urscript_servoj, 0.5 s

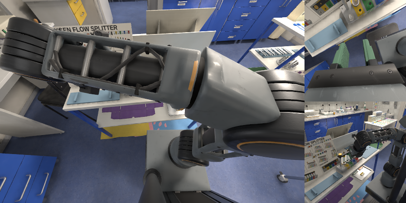R joints -74 -5 95 -30 89 88, 245 313 233, 49 -12 -86, -24 -97 0, 35. Torso joints 302. Base. Camera 8 166 495, 52 -1 -86, -1 -100 0
servoj([-1.2991, -0.0797, 1.6556, -0.5256, 1.5520, 1.5444])
rq_move(159)
set_torso([0.302])
set_base([0.000, 0.000, 0.0000])

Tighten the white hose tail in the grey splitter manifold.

halt
